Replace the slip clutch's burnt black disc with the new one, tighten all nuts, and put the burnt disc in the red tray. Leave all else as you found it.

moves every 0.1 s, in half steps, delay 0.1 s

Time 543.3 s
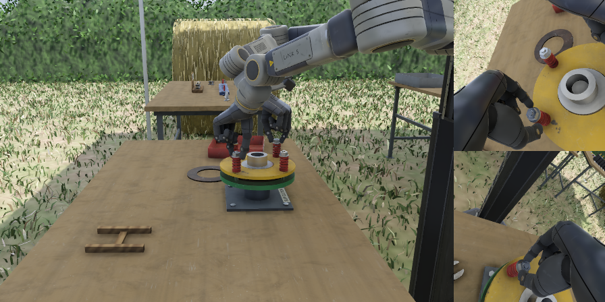C515 R536562515501600501593499463004t514533624i516560625m507544571r490540563l479539557e542497586 L508563484500600500565499424014t515474624i516432625m507457573r490459566l478461559e560487399

R502500501498560500500t502512496i502488496m500500497l500501498 L500500502500440500500e500576502
R502500501498576500500t503513496i502488496m500500497r500501498l500501498 L498498500500424500500e496608519
R502500501500592502500t503515496i501487496m500500497r500501498l500501498 L498498500499410502500i499501500
R502500501500600502500t504516495i502486495m500500497r500501498l500501498 L500498500499436502500
R502500501498600500500e547462557 L500496500500476502500
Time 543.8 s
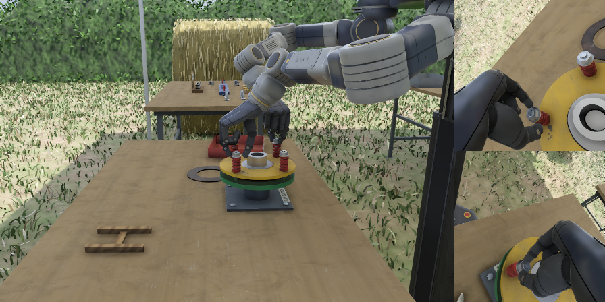C515 R536562515500600501545501411004t514533624i516559625m507544566r490541559l478541553e551495602 L508563485500600500598500481015t515474624i515432625m507456574r490459566l478461560e558506403

R502500501500582500500t504517494i503485494m500501498r500501498l500501498
R502500500500560500500e510430506 L501500498
R504500499500548500500
R504500501502546500500m500500499r499501499
R504500501502544500500e492440475
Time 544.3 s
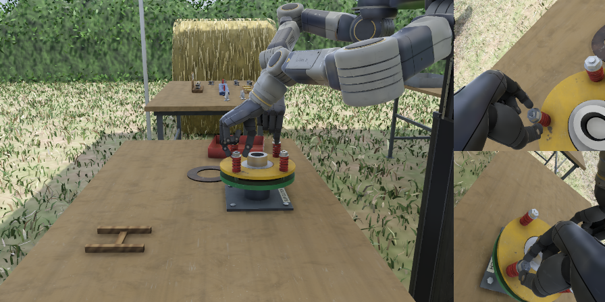C515 R535562515501600500481500402004t514533624i517560625m507545563r490542557l478542551e558480609 L507563484500600501599500486014t515474624i515433625m507456574r490459566l478461560e557507404

R506500499500542500500e495484489
R506500499500540500500t505516495e503536514 Le500508502
R504500499502540501500e507576527
R504500499502542501500
R504500499502554500500t507516495
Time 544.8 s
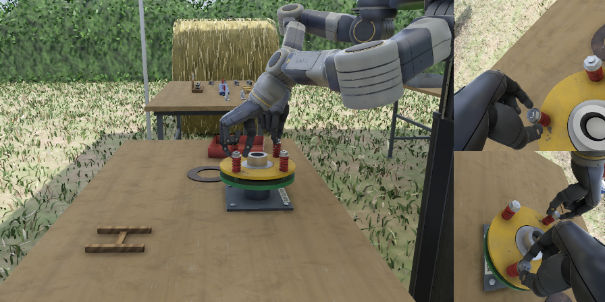C515 R536562515501600500445500417004t513534624i517560625m507545563r489543556l478542551e558480610 L507563485500600500599500486014t515474624i515433625m507456574r490459566l478461560e557508405

R504500499502576500500
R503500497502594501500e458594446
R501500498502602501500
R501500498502588501500e447564410
R503498497502548501500
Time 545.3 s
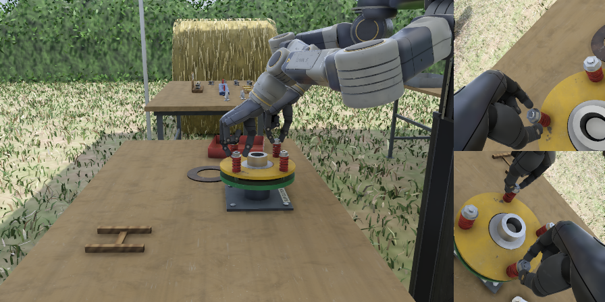C515 R536562516501600499402501480004t514534624i517560625m507545563r489543556l478542551e552504601 L507563485500600500599500486014t515474624i515433625m507456574r490459566l478461560e557508405

hold
hold
Rt507516495
hold
L503500497
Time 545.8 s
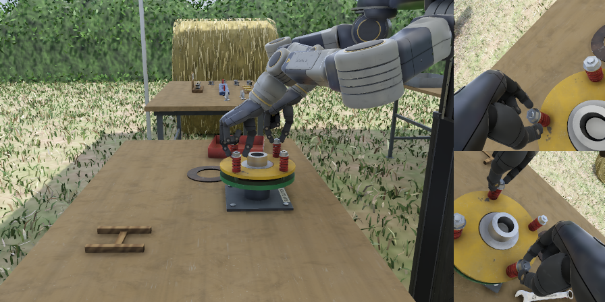C515 R536562516501600499400501493004t515534624i517560625m507545563r489543556l478542551e548507595 L507563485500600500599500486014t515474624i515433625m507456574r490459566l478461560e557508405

L503500495
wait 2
L502500500
hold
Rt503510497i500490497 Lt500495500i500504500
Rt500502500i500498500
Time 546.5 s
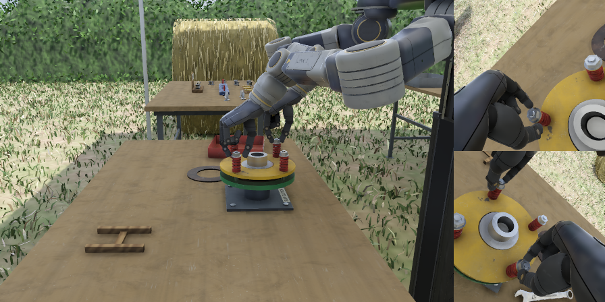C515 R536562516501600500400501493004t516534624i517560625m507545563r489543556l478542551e548507595 L507563484500600500599500486014t515474624i515433625m507456574r490459566l478461560e557508404

Rt500499500i500501500 L500498500500504500500t500495500i500504500
R501500498502492500500t500498500i501502500 L500498500500510500500t500496500i500499500
R501500498502474500500t501497500i501503500 L501498498500524500500t500499500i500501500
R500500500500444500500t501496500i501504500e531460558 L502500500500554500500t501493498i501507498m500500499r500500499l501500499e518470473
R500500502500422500500 L502500500500576500500i501508498m500500497r500500498l501500498e519448467
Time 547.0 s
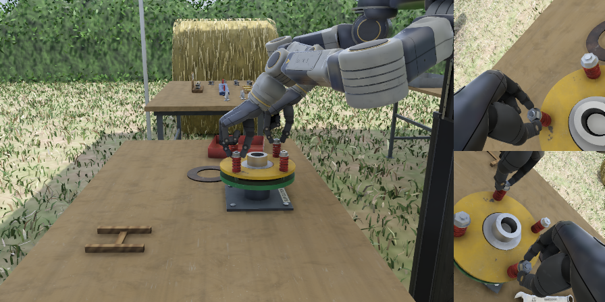C515 R536562515501600500401501483008t515531624i516563625m507545563r489543556l478542551e549506597 L507563484500600500597500476008t515469625i515435625m507456574r490459566l478461560e559507403

R503500503500420500500t500497500i499502500m500499505r500499504l500500502 L502500500500578500500t500493498i501508498r500500497l501500497
R502500501500426500500t499498500m500499506l501498505e531430544 L502500500500570500500m500500497r500500497
R500500502498432500500m500500506r501497505l501497504 L502500500500566500500m500500497l500499498
R500500500498440500500m499500506r501498504l501498504 L502500500502558500500
R500498500500450500500i499500500m499500505r500498503l500500503 L502500500502550500500
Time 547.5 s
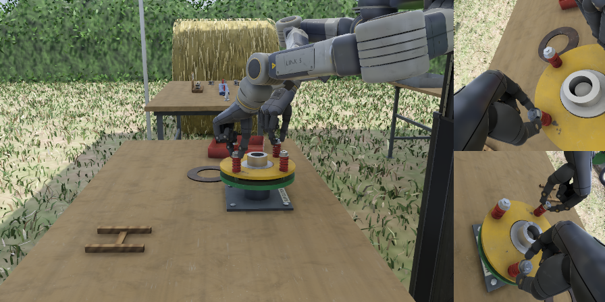C515 R536562515501600501436501424013t515527624i516567626m507544569r490541561l478540555e558488610 L507563484500600499561499420005t516467624i515438625m507456570r490459562l479461556e562498397

R500498500500454500500r500500502l500500503 L504500499500546502500
R498498500498456500500m500500502r500500502e497464486 L504500501500544502500
R500498500498456500500 L502500501500544500500e491546523
R502498500500450500500r500500502 L502500500500550500500
R504500499500440500500r500501501 L502500500500558500500
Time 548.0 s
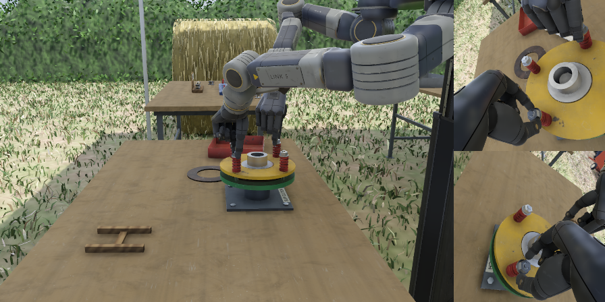C515 R535562515500600500475500403014t515527624i515567626m506543574r490540565l478539559e558476608 L507563484500600500521500402005t516467624i515438625m507456569r490459562l479460556e561508400

R504500499500436498500 L502500500498562500500
R504500501500426498500e478564479 L504502499498572500500
R504500499500408500500 L504502499498588500500
R501498498498396500500e446532431 L504500499500572500500
R502498500500394500500 L502500500500534500500
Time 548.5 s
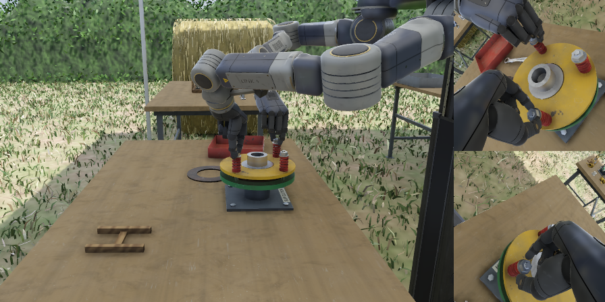C515 R536562515501600500542500409014t515527624i515567626m506543574r490540566l478539559e553495605 L507563484500600500456500410005t516467624i515437625m507456569r490459562l479460556e551509414

R504498499500394502500e445504410 Lt498492498i501507498m500500499r500499499l500500499
R504500499500392502500 Lt497491497i501508498r500499498
R502500500500394500500e458492403 Lt497490497i501510497m500500498l500500499
R502500500502394500500
R500498500502422501500e479486431 Lt498488496i502512496m500500498r500499498l500499498
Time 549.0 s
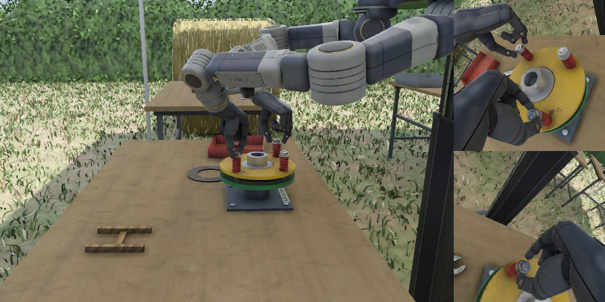C515 R536562515501600499599499488014t515527624i515567626m506543574r490540566l478539559e540496582 L507563484500600500443500418005t516467624i515437625m507456568r490459560l478460555e549509418

R502498500500466502500 Li502513496m500500498
Lt499486495i503515495m500500498r500499498
R501500504
L502500500t499485495i503516495m499499498r499500498l500499499
hold
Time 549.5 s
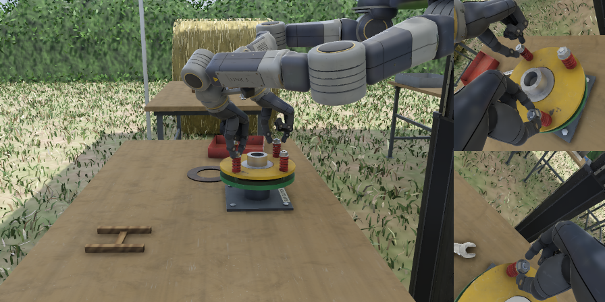C515 R536562515501600500597500523014t515527624i515567626m506543574r490540566l478539559e537495573 L507563484500600500443500418005t516467624i516438625m507456565r490457558l478459553e549509418

hold
Re502518501
Re502530500
Rt500503500i500496500e505534503 Lt499488496i501513496m500500499r500499499l500500499
R502500500500510500500t500505500i500494500e504518507 Lt500496499i501505499r500500499
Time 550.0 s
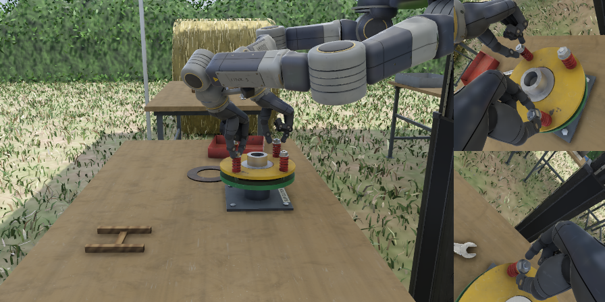C515 R536562515500600500597500523013t515527624i515567626m506543574r490540566l478539559e537498574 L507563484500600500443500418005t516466624i516438625m506455564r489458557l478458552e549509418

R502500500500520500500i500494500e503502512 Lt500501500i500499500m500500501r500501500l500500501
R502500500500520500500t500504500i501494500 Lt500502500i501498500m500500501r500500501l500500501
R502500500500522500500t500504500i500499499 L502498500t500503500i500497500
R502500500500550500500t500501500i501496499e514508540 L505474495500496500500t500504500i500496500
R502500501500582500500t500506498i501491497m500500499r500500499 L508448490500488500500t500506500i500495500m500502503r500500502l501500501
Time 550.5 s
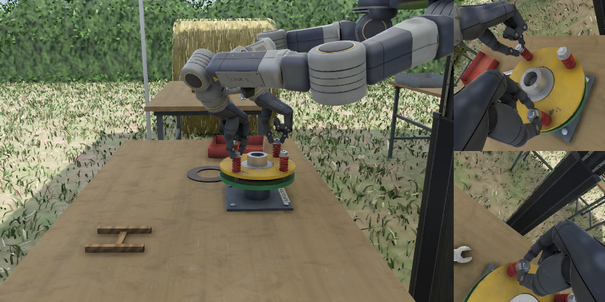C515 R536562515501600500600499502006t515532625i515562626m506544574r490540566l478539559e539501577 L507562484500600500444500417010t516469624i516434625m506455564r490457557l477458552e549509418

R502500501500598502500t501506498i501490498m500500497r500500498l501500498 L516440471500464500500t499505500i499497500m500501507r500502506l501503503e531480441
R502500501500602502500r500500497 L525448449500440500500m500501507l501501503e560486409
R502500500500604500500t502507498m500500497r500500497l500500498 L530462435500428500500m500500503r500500504l501503504e581496402
R502502500500604500500t503508498i502490497m500500497r500500497l500501498 L530476435500424500500m500500502r500500502e591500410
R500502502500602500500t503510497i502490496m500500497l500501498 L530484437500422500500m500500502r500500502l501501503e596498421
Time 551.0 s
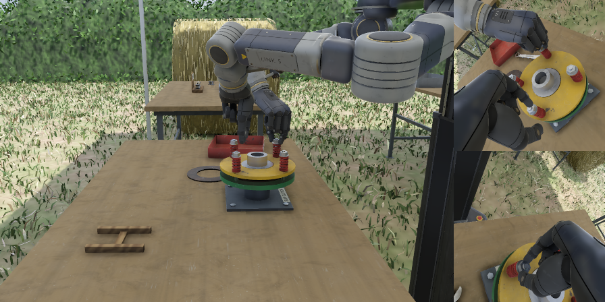C515 R536562515501600501560500420005t514532624i516560626m506544571r490540563l479539557e550504599 L512549472500600500488500401016t515475624i515430625m506457571r490459563l478461557e561505399

R501500504500600500500t503512496i502490496m500500497r500501498l500501498 L528484438500424500500e595490434
R503500503500590502500t503514496i502488496m500500497r500501498l500501498e541480543 L526484444500432500500t500501500m500500502r500500502e584482449
R504500501500578502500t503514496i502486496r499501498l500501498 L524486453501442498500m500500502l500499501e573482462
R504502501500572500500t503515496i502485495m500501498r499501498e516486517 L520488456500446498500r500501501e563478470
R504502501500568500500t504516495i502484494m500501498r500501498l500500498 L520488456500448500500l500500501e560480477
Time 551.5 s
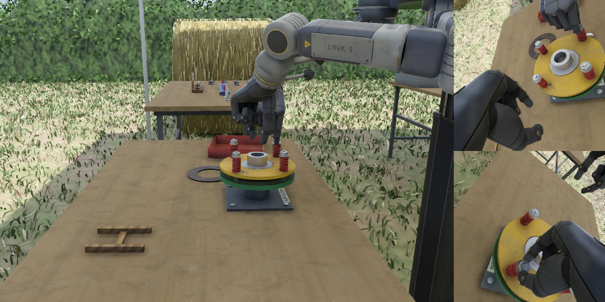C515 R535562515501600500479501402004t514532624i516560626m506544566r490541559l478541553e562499613 L519545456500600500551500414017t515476624i515430625m506457574r490459566l479461559e586502382

R506502501502568500500t504518494i502483494m500501498r500501498l500500498e504528499 L521488458500448500500e557476480
R506502501502570501500 L520488456500448500500e554476485
R504502501502580501500 L523486451500442500500e555474489
R504500499502588501500 L526484446500434498500e555468489
R504500499502596501500t506517494m500500499r500501499l500501499 L526486446500434498500e548472493
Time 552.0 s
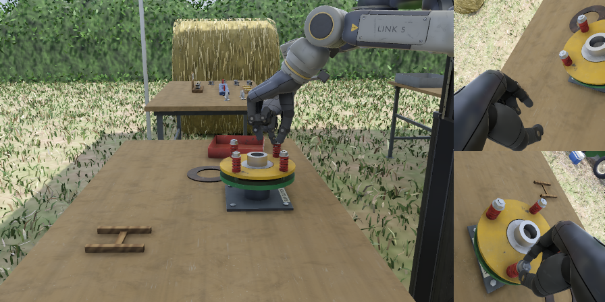C515 R536562515501600500421501439005t513533624i516560626m506545564r490542557l478541551e563508612 L524542443500600500588500452017t515476624i515430625m506457574r490460566l479461560e603495377

R504500499500598502500 L523486449500440500500e536478495
R503500497500568502500 L515490468500460500500
R503500497502528500500
L502500500
hold
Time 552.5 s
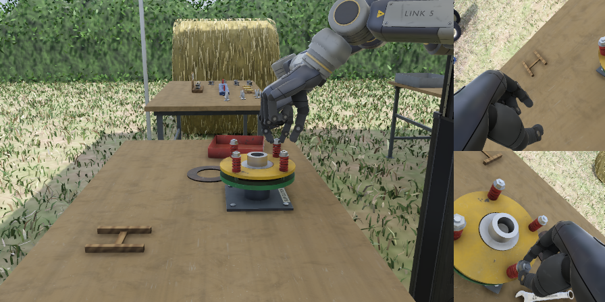C515 R535562515501600499400501493005t514533624i516559626m506545563r490543556l478542551e554522595 L528540434500600500599500487017t515476624i515430625m506457574r490460566l479461560e611490376

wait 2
Rt503511497i502490497
Rt500502500i500498500
Rt500499500i500501500
Rt501498500i500502500
Rt501497499i500503499
Rt501494500i500507500m500500502r500499501l500499501
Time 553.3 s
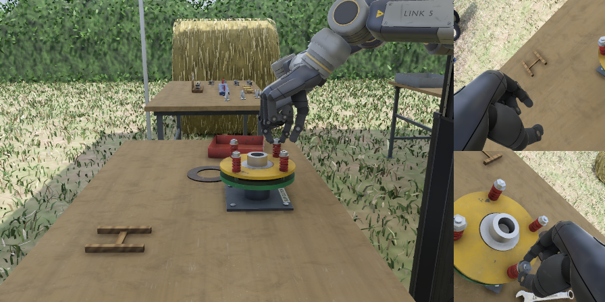C515 R536562515501600499400501493008t514531624i515562626m506545563r490543556l478542551e554522595 L527540434500600500599500487017t515476624i515430625m506457574r490460566l479461560e611490376

Rt500495500i499507499m500501504r500500503l501497503
Rt500498501i499504500m500500505r500499504l500499504
Ri499500500m500498507r500499503l501498504
Rt500501500i500499500r500497504l501499505
R502500501500498500500m500499504r500498504
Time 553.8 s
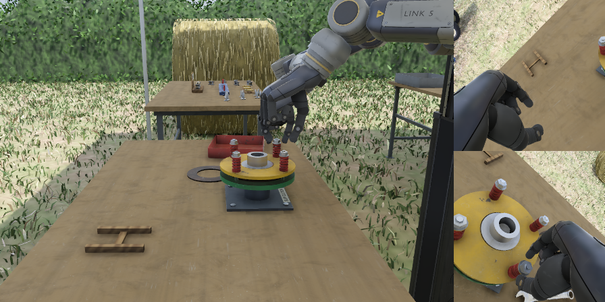C515 R536562515501600500400501493016t515526625i515569626m507544569r490542560l478540555e554522594 L527540434500600500599500487017t515476624i515430625m506457574r490460566l479461560e611490376

R502500501500492500500r500498503l500501503
R502498501500472500500m500500502r500500502l500500502
R502500501500434500500r500500502
R501500504500408500500
R503500505498404500500e543424576
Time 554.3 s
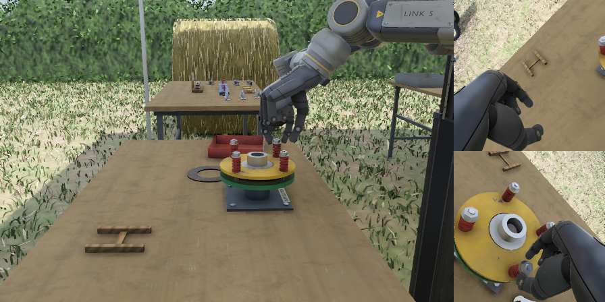C515 R536563514501600501406501467014t515527624i515568625m507543574r490540565l479539559e558518602 L527540434500600500599500487017t515476624i515430625m506457574r490460566l479461560e611490376

R503498503498410500500
R500498502498420500500e505408528
R500498500498430499500
R498498500498436499500
R498498500498436500500
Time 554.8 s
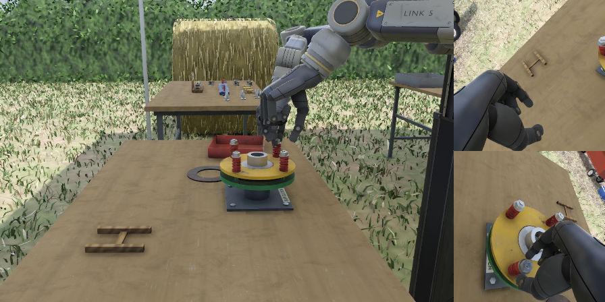C515 R536563515501600501458501409014t515527624i515568625m507543574r490540566l479539560e562496614 L527540434500600500599500487017t515476624i515430625m506457574r490460566l479461560e611490376

R500498500498432500500e484510485
R504498499498428500500
R504498499500418500500e469534466
R502500500500406500500
R502500500500396500500e444518429
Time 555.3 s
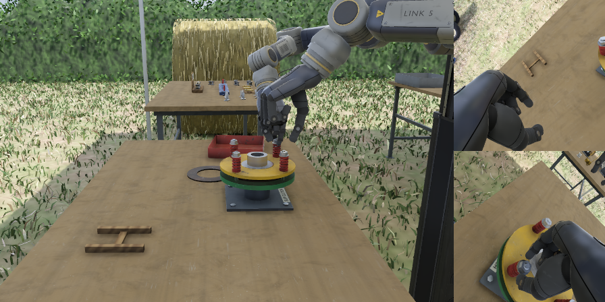C515 R536562515500600501524501403014t515527624i515568625m507543574r490540566l479539560e557499609 L527540434500600500599500487017t515476624i515430625m506457574r490460566l479461560e611490376

R502500500500394498500
R502498501500394500500e443496411
R502498501500394500500
R502498501500394500500e456484404 L504498501
R502500501500394500500
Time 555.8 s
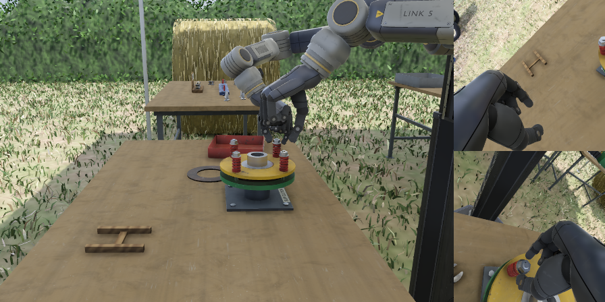C515 R536562515501600500595499468014t515527624i515568625m507543574r490540566l479539560e542501587 L527540434500600500599500487017t515476624i515430625m506457574r490460566l479461560e611490376

R500500502500422500500e481484437
R502500501500466500500
hold
hold
hold
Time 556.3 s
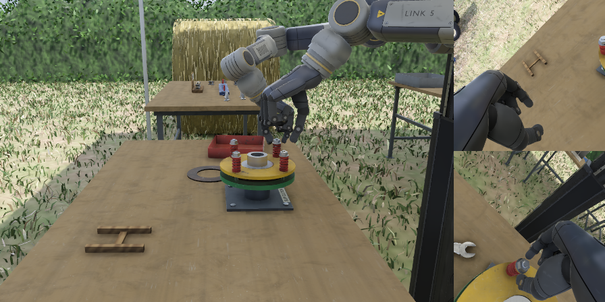C515 R536562515501600500597499523014t515527624i515568625m507543574r490540566l479539560e537498573 L528540434500600500599500487017t515476624i515430625m506457574r490460566l479461560e611490376

hold
R500498502500496502500t500505500i500495500
hold
R503498503500502500500t500505500i500495500
R503498503500516500500t500504500i500495500
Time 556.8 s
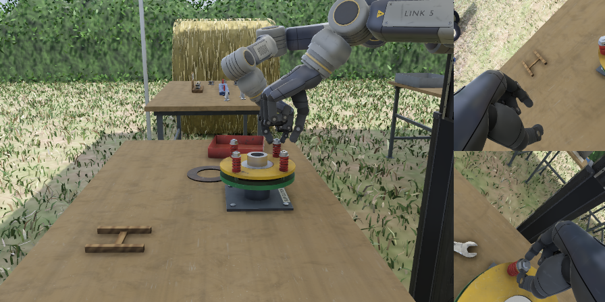C515 R535562515500600500597499525009t515530624i515564625m507543574r490540566l479539560e537498573 L528540434500600500599500487017t515476624i515430625m506457574r490460566l479461560e611490376

R501500504500552500500t500504500i501495500e512510542
R501500504500586500500t500501500i500498500
R501500504500600500500t501506498i501492497m500500499r500501499l500500499e532516583
R502500501498602500500t503513496i502486495m500500497r500500497l501500497
R502500501499602502500t503517494i503483493e551508591
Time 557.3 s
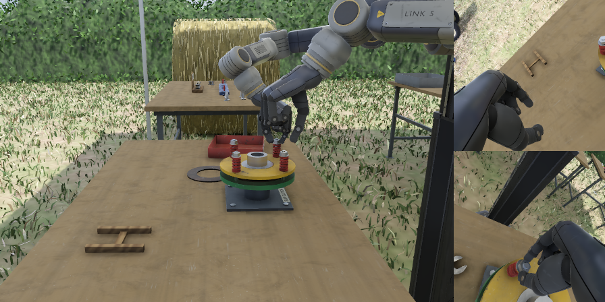C515 R536562515501600501595499469005t514532625i515562626m507543574r490540565l479539559e542501586 L528540434500600500599500487017t515476624i515430625m506457574r490460566l479461560e611490376

R502500501500602502500i503484494m500500497r500500497l501501497
R502500501500602500500t504517494i503484494m500500497r500500497l501500497e555492575
R502500501500600500500m500500497r500500497l500500498
R502500501500588500500m500500497r500500497l500500498e541468550
R500500502500576500500e521440528
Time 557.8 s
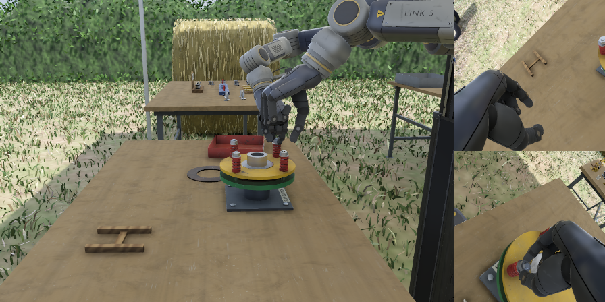C515 R536562515501600501528501404004t512533624i517560625m507543569r490540560l479539555e557500608 L528540434500600500599500487017t515476624i515430625m506457574r490460566l479461560e611490376

R500500502500570502500t507517495m500500497r500501498l500501498
R502500501500564502500
R502500501500558500500t508517495m500500497r499501498l500501498e503478503
R504500501500556500500t510518494m500501498e511546510 Le498500499
R506500501500564500500e517604512
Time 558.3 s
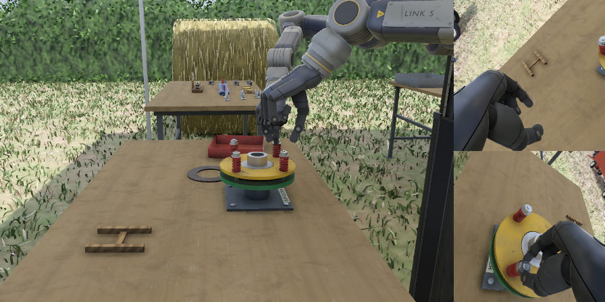C515 R535562515501600501465501406003t510533624i517560625m507544565r490541557l479540552e560486612 L527540434500600500599500487017t515476624i515430625m506457574r490460566l479461560e611490376

R508500500500578500500t511517494i501485495m500501499r500502499l500501499
R508500498500578500500
R505500497500546500500t514516495
R505500497502516500500
hold
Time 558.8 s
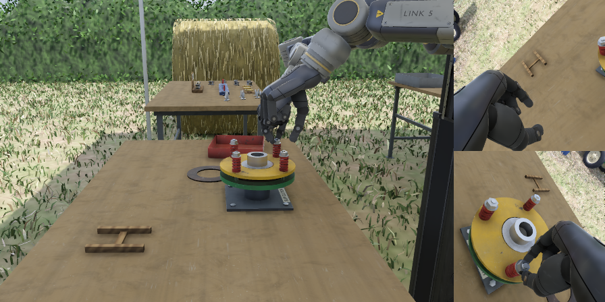C515 R535562516501600499419500441004t511534624i516560625m507545563r490543556l478542551e561508611 L528540434500600500599500487017t515476624i515430625m506457574r490460566l479461560e611490376

hold
Rt505512497i501490497
Rt501503499i500498499
Rt500499500i500501500
Rt500498500i499502500
